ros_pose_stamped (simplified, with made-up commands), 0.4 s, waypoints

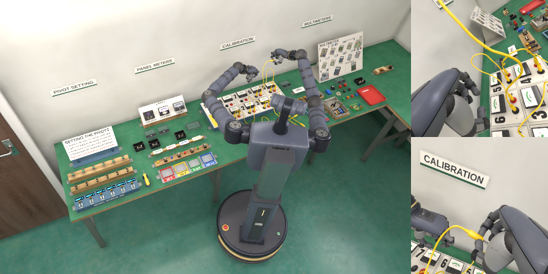R 722 8 375, 5 44 -90, 84 47 27, 0, tips 18 36 106, 19 55 107, 6 45 63, -10 43 56, -22 41 51. L 706 116 218, 11 -18 -98, -73 66 -20, 12, tips 17 -28 107, 17 -66 108, 6 -44 74, -9 -41 66, -21 -39 59. Base. Camera -1039 291 1851, 59 5 -80, 11 -99 2
right_pose: {position: {x: 0.7224, y: 0.0077, z: 0.3749}, orientation: {x: -0.471, y: -0.853, z: -0.208, w: 0.088}}
right_gripper: {position: 0.0000}
right_thumb: {thumb_x: 0.0181, thumb_y: 0.0355, thumb_z: 0.1057}
right_index: {index_x: 0.0188, index_y: 0.0552, index_z: 0.1071}
right_middle: {middle_x: 0.0063, middle_y: 0.0450, middle_z: 0.0628}
right_ring: {ring_x: -0.0097, ring_y: 0.0430, ring_z: 0.0556}
right_little: {little_x: -0.0216, little_y: 0.0413, little_z: 0.0510}
left_pose: {position: {x: 0.7058, y: 0.1158, z: 0.2182}, orientation: {x: -0.400, y: 0.911, z: -0.104, w: 0.013}}
left_gripper: {position: 0.0116}
left_thumb: {thumb_x: 0.0175, thumb_y: -0.0281, thumb_z: 0.1066}
left_index: {index_x: 0.0174, index_y: -0.0660, index_z: 0.1077}
left_middle: {middle_x: 0.0060, middle_y: -0.0436, middle_z: 0.0740}
left_ring: {ring_x: -0.0095, ring_y: -0.0406, ring_z: 0.0659}
left_little: {little_x: -0.0210, little_y: -0.0391, little_z: 0.0594}
base: {forward: 0.0000, left: 0.0000, turn_left: 0.000}

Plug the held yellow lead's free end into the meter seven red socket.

right_pose: {position: {x: 0.6790, y: 0.0427, z: 0.3410}, orientation: {x: -0.434, y: -0.868, z: -0.175, w: 0.164}}
right_gripper: {position: 0.0001}
right_thumb: {thumb_x: 0.0210, thumb_y: 0.0548, thumb_z: 0.0955}
right_index: {index_x: 0.0237, index_y: 0.0355, index_z: 0.0908}
right_middle: {middle_x: 0.0063, middle_y: 0.0445, middle_z: 0.0634}
right_ring: {ring_x: -0.0098, ring_y: 0.0432, ring_z: 0.0552}
right_little: {little_x: -0.0209, little_y: 0.0405, little_z: 0.0518}
left_pose: {position: {x: 0.6564, y: 0.1392, z: 0.2837}, orientation: {x: -0.198, y: 0.967, z: -0.126, w: 0.098}}
left_gripper: {position: 0.0119}
left_thumb: {thumb_x: 0.0172, thumb_y: -0.0275, thumb_z: 0.1063}
left_index: {index_x: 0.0179, index_y: -0.0664, index_z: 0.1073}
left_middle: {middle_x: 0.0061, middle_y: -0.0434, middle_z: 0.0739}
left_little: {little_x: -0.0208, little_y: -0.0390, little_z: 0.0592}
